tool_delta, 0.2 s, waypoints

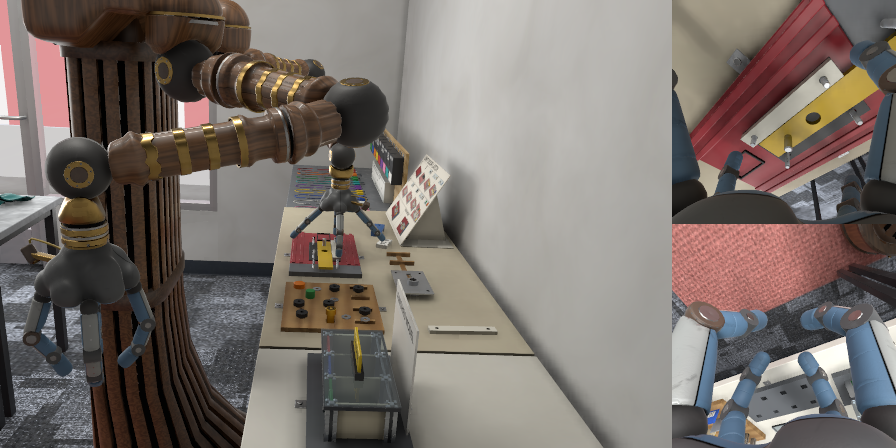R -326 445 729, 0 100 0, 93 0 37, 60, tips 0 -40 179, 40 0 179, 0 40 179, -40 0 179. L 37 586 1749, 1 100 1, 4 1 -100, 183, tips 0 101 179, 145 0 158, 0 -102 179, -144 0 159. Base. Camera 644, 2 29 96, 100 -5 0

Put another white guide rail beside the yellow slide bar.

R500500500500500500499t500500500i500500501m500500501r500500501 L517529488500500500501t500500500i500500500m500500500r499500498 B500500500
